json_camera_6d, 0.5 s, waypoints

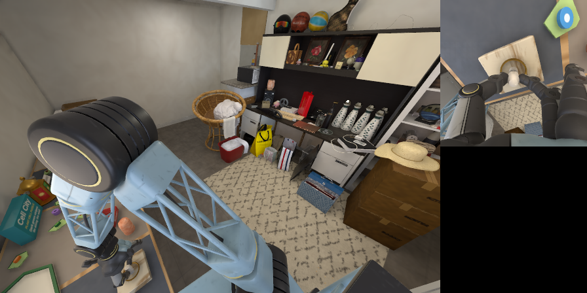R -404 530 640, 0 82 58, -23 -56 79, 17, tips 0 -22 175, 30 108 170, 0 19 177, -30 99 175. Base. Camera 893, 0 -81 -58
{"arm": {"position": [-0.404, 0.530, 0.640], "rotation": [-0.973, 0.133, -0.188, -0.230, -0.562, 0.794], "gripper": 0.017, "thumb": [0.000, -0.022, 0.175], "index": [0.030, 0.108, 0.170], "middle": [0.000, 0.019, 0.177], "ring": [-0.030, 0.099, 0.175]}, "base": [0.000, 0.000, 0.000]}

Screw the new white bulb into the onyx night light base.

{"arm": {"position": [-0.403, 0.530, 0.640], "rotation": [-0.668, -0.431, 0.607, 0.744, -0.390, 0.543], "gripper": 0.002, "thumb": [0.000, 0.002, 0.164], "index": [0.030, 0.109, 0.170], "middle": [0.000, -0.017, 0.159], "ring": [-0.030, 0.099, 0.175]}, "base": [0.000, 0.000, 0.000]}
